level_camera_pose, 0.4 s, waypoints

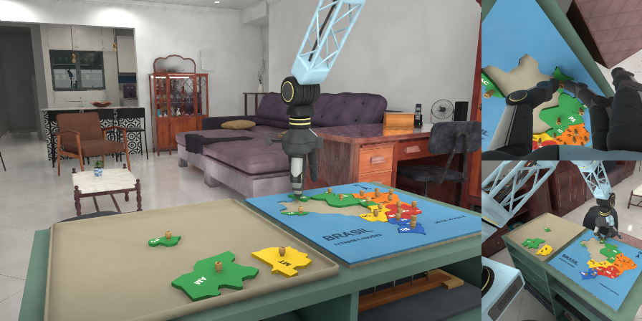R 167 285 1063, 2 100 5, 30 -6 95, 6, tips 0 -16 175, 30 99 175, 0 13 177, -30 108 170. Base. Camera 326, 0 19 98, 100 1 0
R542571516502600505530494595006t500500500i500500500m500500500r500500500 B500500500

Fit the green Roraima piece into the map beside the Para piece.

R542569516502600505530495595000t500510496m500485494r500501499
